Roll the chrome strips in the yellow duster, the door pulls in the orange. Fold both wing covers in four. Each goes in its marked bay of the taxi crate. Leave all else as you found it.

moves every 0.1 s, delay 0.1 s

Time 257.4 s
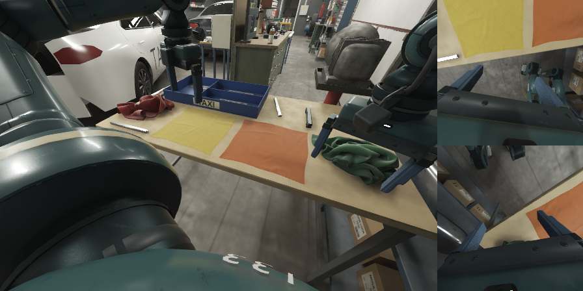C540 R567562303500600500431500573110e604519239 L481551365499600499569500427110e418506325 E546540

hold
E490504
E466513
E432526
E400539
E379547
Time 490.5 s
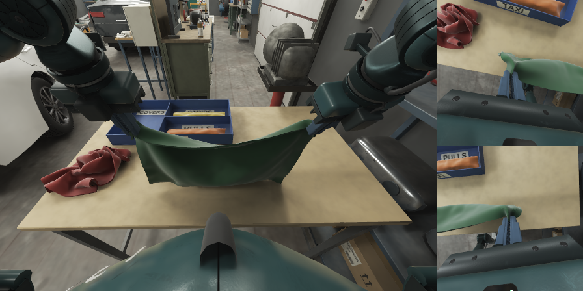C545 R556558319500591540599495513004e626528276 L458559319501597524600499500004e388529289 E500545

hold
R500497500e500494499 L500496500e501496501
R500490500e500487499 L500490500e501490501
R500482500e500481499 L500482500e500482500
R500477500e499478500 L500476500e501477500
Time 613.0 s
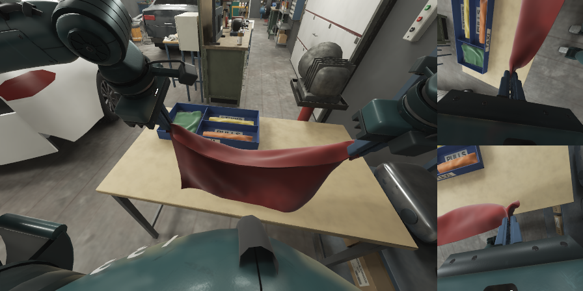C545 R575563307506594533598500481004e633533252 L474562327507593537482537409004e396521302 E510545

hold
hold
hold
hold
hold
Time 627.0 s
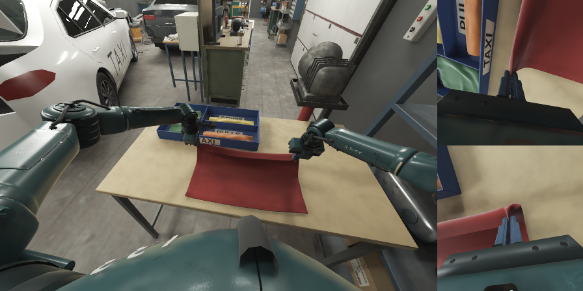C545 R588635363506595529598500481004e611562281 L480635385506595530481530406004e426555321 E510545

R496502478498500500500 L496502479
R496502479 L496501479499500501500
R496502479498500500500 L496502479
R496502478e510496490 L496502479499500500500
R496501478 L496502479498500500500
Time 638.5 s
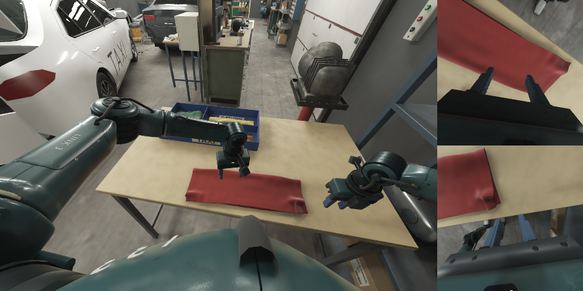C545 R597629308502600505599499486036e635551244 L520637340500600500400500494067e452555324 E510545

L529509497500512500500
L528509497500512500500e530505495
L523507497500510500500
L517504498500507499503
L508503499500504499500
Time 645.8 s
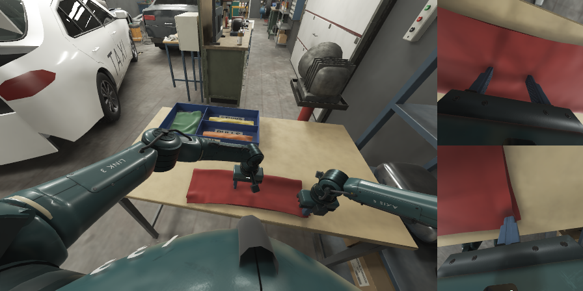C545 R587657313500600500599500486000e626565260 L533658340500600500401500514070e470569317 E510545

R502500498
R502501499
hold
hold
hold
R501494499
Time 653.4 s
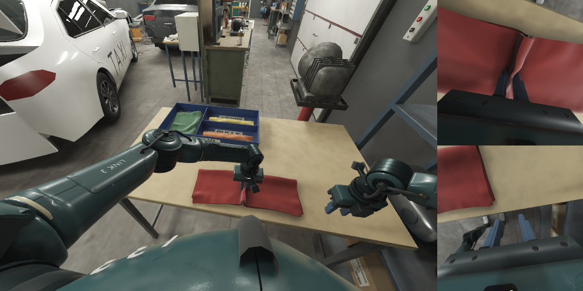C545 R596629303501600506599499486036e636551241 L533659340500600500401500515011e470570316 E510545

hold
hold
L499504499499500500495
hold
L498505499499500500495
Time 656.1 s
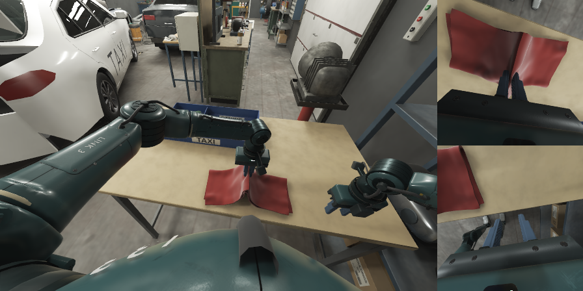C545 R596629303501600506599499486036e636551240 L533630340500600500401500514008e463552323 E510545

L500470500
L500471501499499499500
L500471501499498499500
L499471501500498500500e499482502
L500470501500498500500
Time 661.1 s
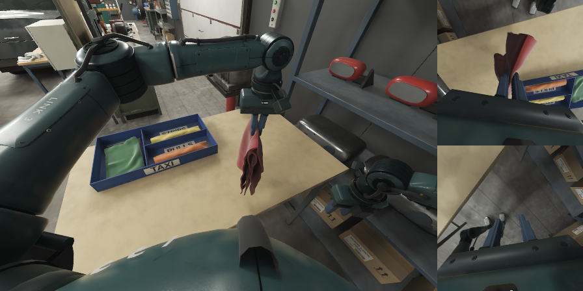C545 R597629303501600506599499486036e636551240 L532581342500600499400500505008e460528323 E510545

hold
hold
hold
hold
hold
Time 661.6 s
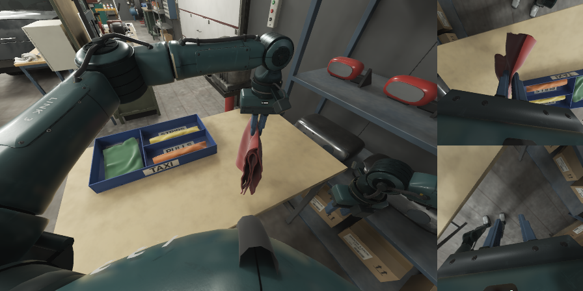C545 R596629303501600506599499486036e636551240 L532581342500600499400500505008e460528323 E510545

hold
hold
hold
hold
hold
hold
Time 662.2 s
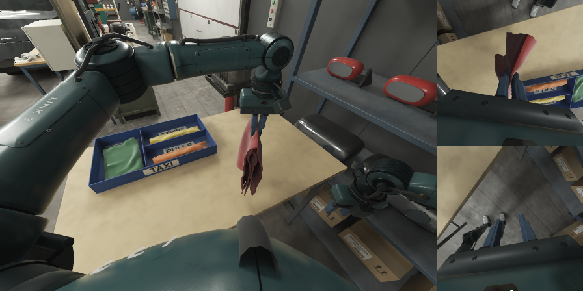C545 R596629303501600506599499486036e636551240 L532581342500600499400500505008e460528323 E510545

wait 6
L499500500
L494499501501498500500
L486499503501496500500
L477498505502493500500
L469497507503489500500
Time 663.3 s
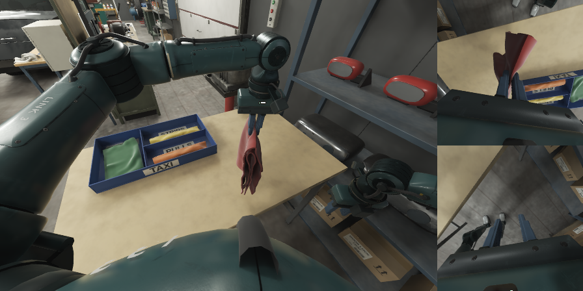C545 R596629303501600506599499486036e635551240 L529581342500600500400500502008e457528324 E510545

L462496508504487500500
L457496509504485500500e459494497
L455496509504485500500e458492494
L455496510504485500500
L455497510504485500500
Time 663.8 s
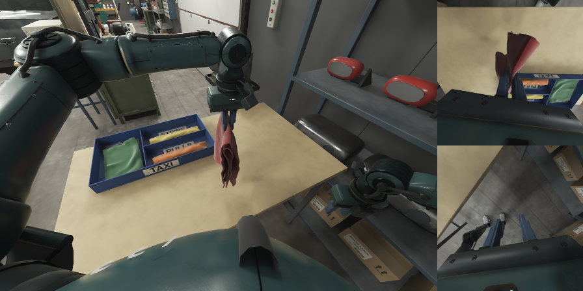C545 R596629303501600506599499486036e636551240 L507580347500600508403502476008e432525322 E510545

L455497509504484500500
L455496509504484500500
L455496509504485500500
L455496509504485500500e467498484
L454496509505484500500e469498483
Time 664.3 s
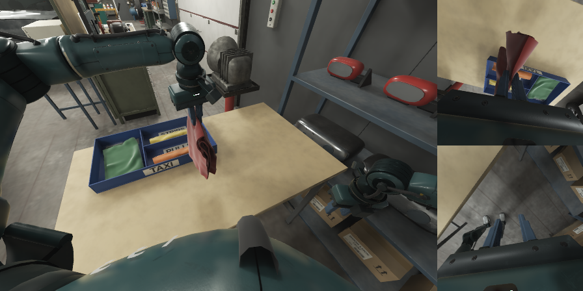C545 R596629303501600506599499486036e636551240 L485578352498599514412505452008e416526317 E510545

L455496510505484500500e472500483
L455497510504484500500e473502482
L455497511504484500500e476504483
L455497513505484500500e478503483
L457498514506485500500
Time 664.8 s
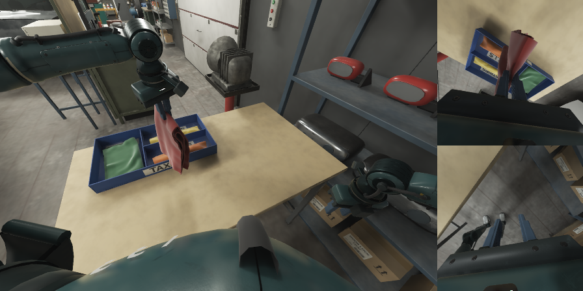C545 R596629303501600506599499486036e636551240 L461576358493598521430510430008e400526308 E510545

L458498515507486499500
L460498515508486498500
L461498516509487497500
L462499518510488497500
L462499519510488497500
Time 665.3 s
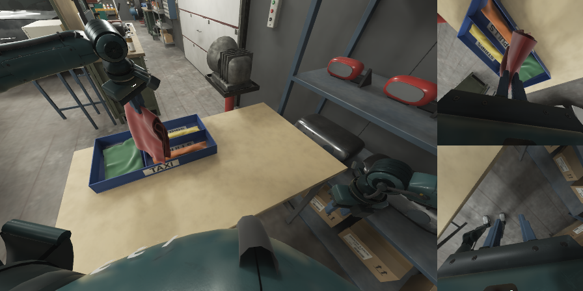C545 R596629303501600506599499486036e636551240 L439575366489594531450522416008e390530299 E510545

L463499520510487497500
L463499520511488497500
L463499520511488497500e491502487
L462499520510487497500
L462498520510487497500
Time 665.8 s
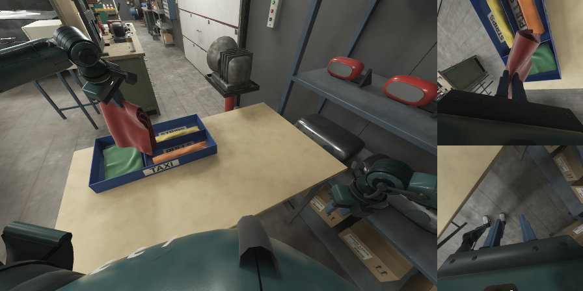C545 R596629303501600506599499486036e636551240 L419575377486588546471540413008e384533291 E510545

L462499520511488497500
L463499520511488497500
L463499520510488497500
L463498520510488497500
L463498520511488497500
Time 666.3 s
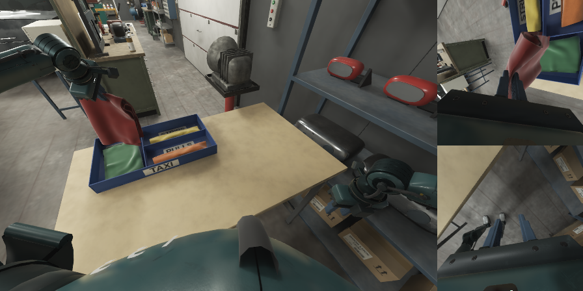C545 R596629303501600506599499486036e636551240 L397574390479579558496558419008e382536288 E510545

L464499522511488497500
L466501524511488497500
L469502529512491498500e508499513
L470503534513493499500e511501517
L472503537513495499500
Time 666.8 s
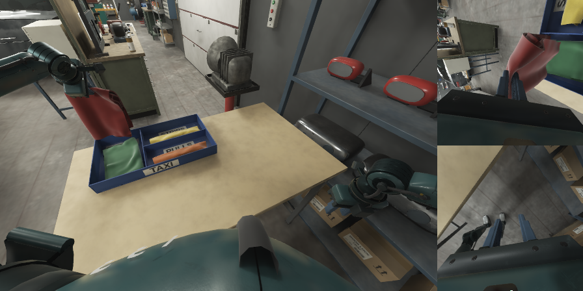C545 R596629303501600506599499486036e636551240 L379575404471568568514573433008e385537294 E510545

L475505537513496500500
L478504534512496500500
L482504530511496500500
L487503523508497500500
L491502516506498500500
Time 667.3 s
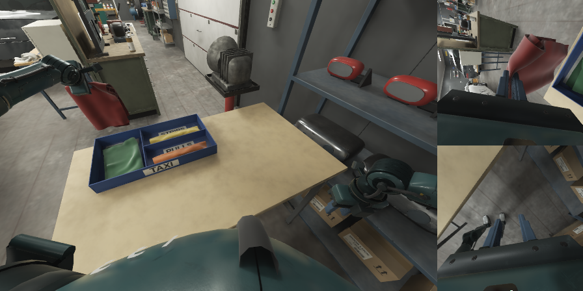C545 R596629303501600506599499486036e636551240 L366577422466553578519585451008e396542306 E510545

L495500508
hold
hold
hold
hold
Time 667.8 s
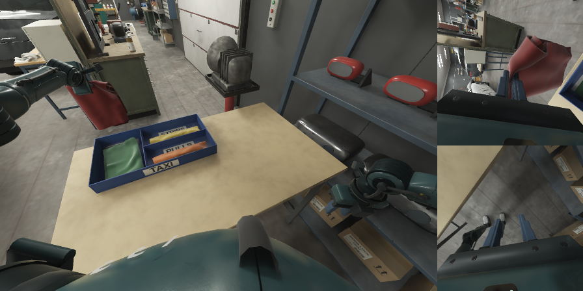C545 R596629303501600506599499486036e636551240 L365578425465550579520586454008e399543308 E510545

L500500501501500500500
L501500502
hold
hold
hold
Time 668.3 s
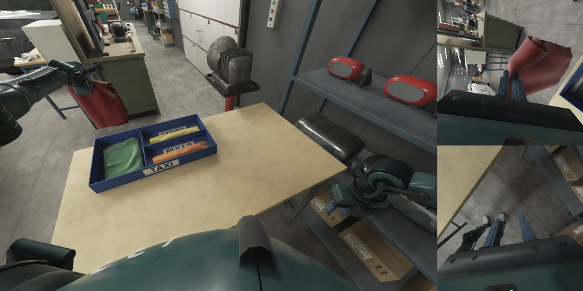C545 R596629303501600506599499486036e636551240 L365578425465550579520587454008e399543308 E510545

hold
hold
hold
hold
hold
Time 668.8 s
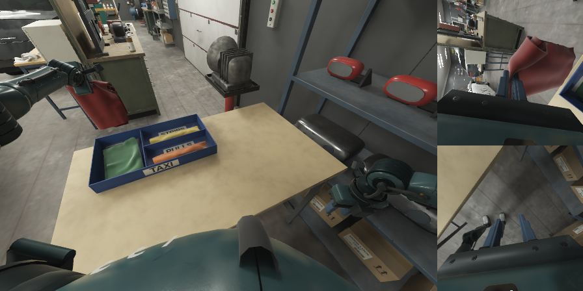C545 R596629303501600506599499486036e636551240 L365578425465550579520587454008e399543308 E510545

hold
hold
hold
hold
hold
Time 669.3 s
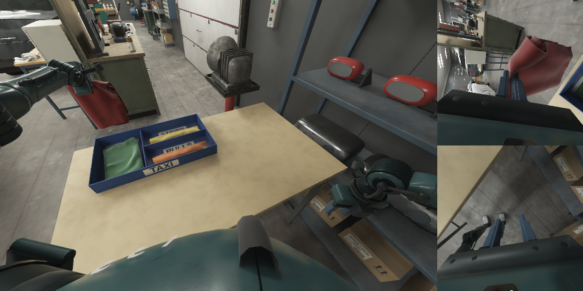C545 R596629303501600506599499486036e636551240 L365578425465550579520587454008e399543308 E510545

hold
hold
hold
hold
hold
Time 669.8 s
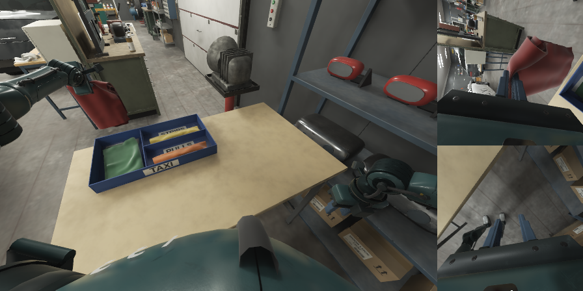C545 R596629303501600506599499486036e636551240 L365578425465550579520587454008e399543308 E510545

hold
hold
hold
hold
hold
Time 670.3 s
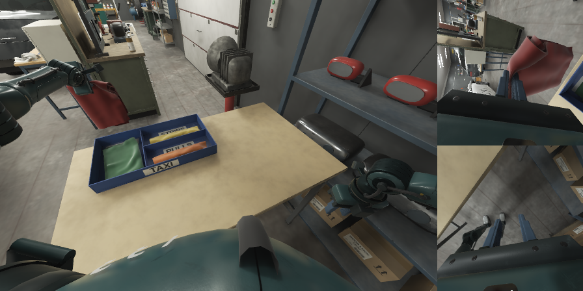C545 R596629303501600506599499486036e636551240 L365578425465550579520587454008e399543308 E510545

hold
hold
hold
hold
hold
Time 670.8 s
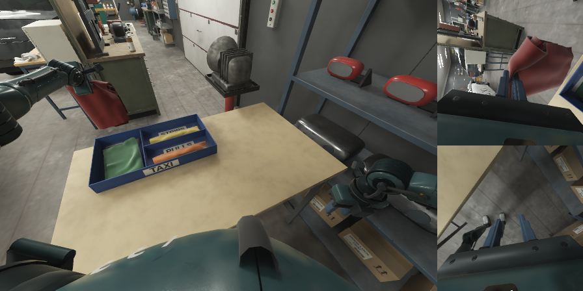C545 R596629303501600506599499486036e636551240 L365578425465550579520587454008e399543308 E510545

hold
hold
hold
hold
hold
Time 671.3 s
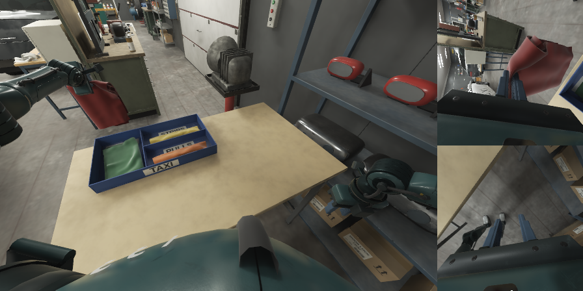C545 R596629303501600506599499486036e636551240 L365578425465550579520587454008e399543308 E510545

hold
hold
hold
hold
L499502500
L499506500
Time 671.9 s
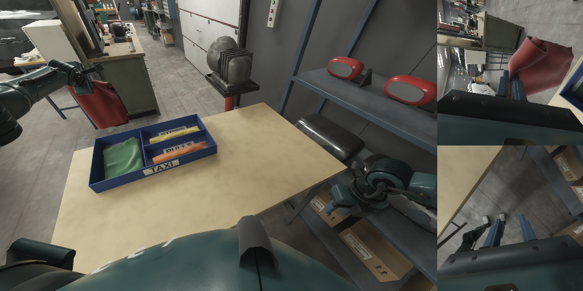C545 R596629303501600506599499486036e636551240 L365578425465550579520587454008e399543309 E510545

L500510501
L500514501
L500517501
L499519500
L499520499500499500500
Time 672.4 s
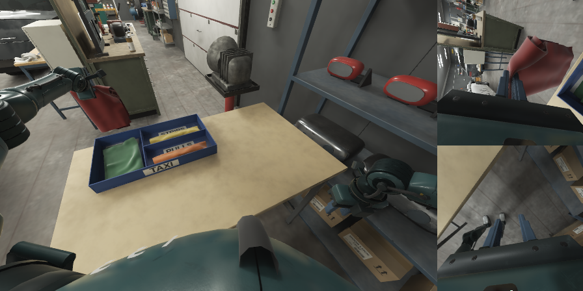C545 R596629303501600506599499486036e636551240 L365584426465550579520587454008e401546309 E510545

L500519498
L503515493499499499500
L506511488
L507507483498500499500
L508504481498500498500
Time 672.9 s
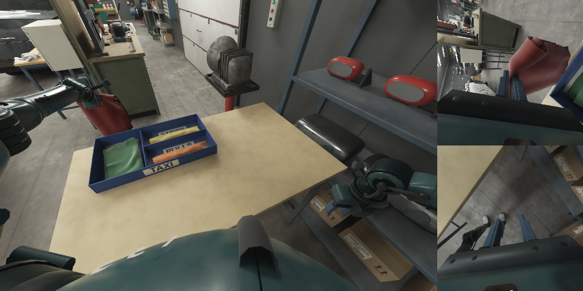C545 R596629303501600506599499486036e636551240 L366593422465551578521586453008e396548305 E510545

L508503481498500498500e481491482
L509503482497500499500
L509503482497500499500
L509504482498500498500
L508504482498500498500
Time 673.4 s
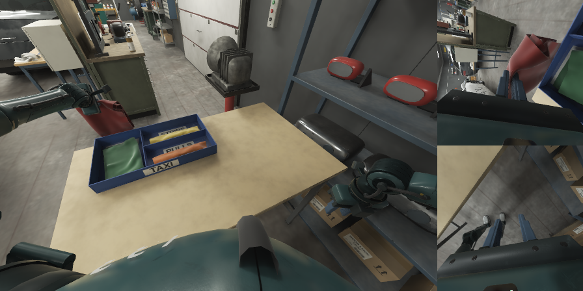C545 R596629303501600506599499486036e636551240 L370595412466556576523583449008e389545298 E510545

L508505482497500499500
L509505482497500499500
L509506482497500498500
L508508482497500498500
L508509483
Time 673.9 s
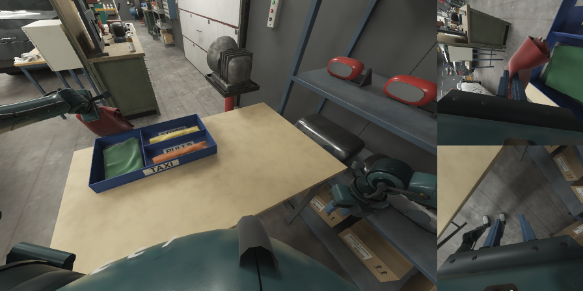C545 R596629303501600506599499486036e636551240 L375598401468560573525580445008e382544289 E510545

L508510484498500499500
L508510485497500499500
L507512485497500499500
L507513485498500499500
L506514485498500499500
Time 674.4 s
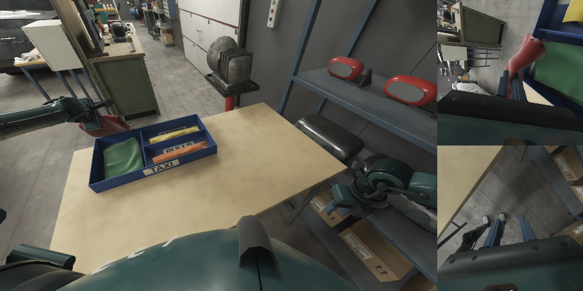C545 R596629303501600506599499486036e636551240 L379603394468563571526577442008e380545285 E510545

L507514485497500499500
L507514485497500499500
L507514486498500499500
L507514486498500498500
L507514486497500498500
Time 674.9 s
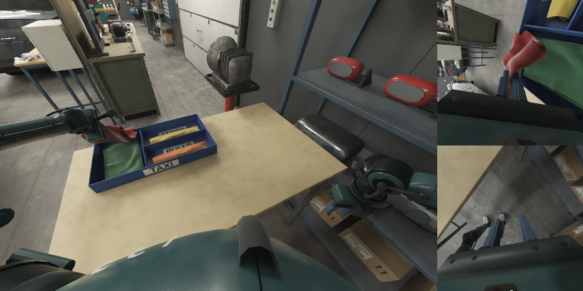C545 R596629303501600506599499486036e636551240 L383611385470567568528574439008e378546281 E510545

L506512488
L505511489498500500500
L504509491
L503505494499500499500
hold
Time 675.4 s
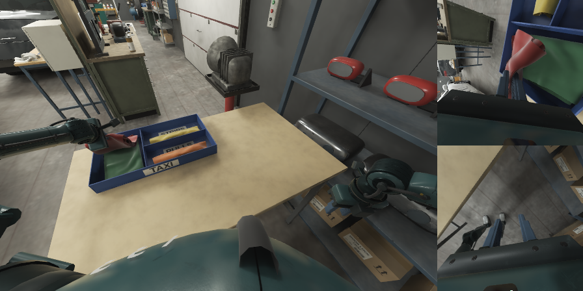C545 R596629303501600506599499486036e636551240 L385617379470569566528572437008e377546280 E510545

L500501499
hold
L500500500
hold
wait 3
L501502499
